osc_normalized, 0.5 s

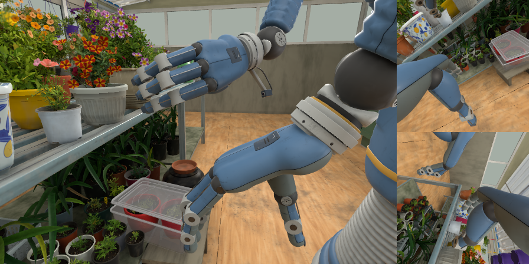R 783 152 635, 90 -2 -43, 6 99 10, 115, tips 27 5 198, 37 146 200, 7 146 200, -22 147 194. L 590 300 417, 0 0 -100, -100 0 0, 154, tips 26 17 196, 37 -167 198, 7 -168 200, -22 -169 194. Camera 620 641 712, 16 -94 -30, -99 -16 -1

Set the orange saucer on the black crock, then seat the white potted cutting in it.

[0.590, 0.227, -0.024, -0.038, -0.027, 0.058, -0.51, 0.000, 0.000, 0.000, 0.000, 0.000, 0.000, 0.000, 0.000, 0.000, 0.000, 0.000, 0.000, 0.000, 0.000, 0.000, 0.000, 0.000, 0.000, -1.00, 0.000, 0.000, 0.000, 0.000, 0.000, 0.000, 0.000, 0.000, 0.000, 0.000, 0.000, 0.000]
